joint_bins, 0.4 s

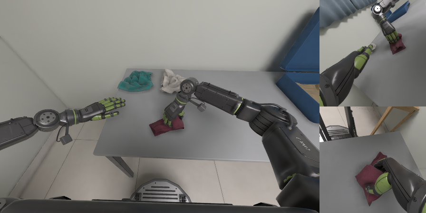R joints 66 28 -77 87 90 -81 -66, 445 -76 794, 13 -22 -97, -50 83 -25, 49, tips 15 15 124, 21 79 126, 4 79 125, -13 80 122, -28 82 110. L joints 35 85 -60 119 129 -17 -61, 410 248 859, 26 -32 -91, -58 70 -42, 29, tips 55 -104 74, 27 -143 97, 4 -153 102, -18 -145 97, -40 -123 85. Torso joints 367. Base. Head 1 50. Camera 99 4 1332, 64 2 -77, 3 -100 0

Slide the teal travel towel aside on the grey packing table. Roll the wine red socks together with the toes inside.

126 127 130 129 130 129 129 167 128 124 128 128 133 128 128 133 128 128 133 128 129 132 128 128 128 128 128 128 128 128 77 128 128 128 128 128 128 128 128 128 128 128 128 128 128 128 128 128 128 128 128 128
